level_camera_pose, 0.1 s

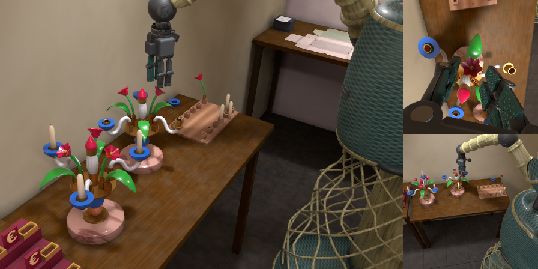R -92 588 1271, -1 100 0, 62 1 -78, 44. Base. Camera 885, 4 53 85, 100 -8 0
R477647568499600500562501422044 B500500500

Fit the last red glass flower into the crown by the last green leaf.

R481640574495600498554501416044
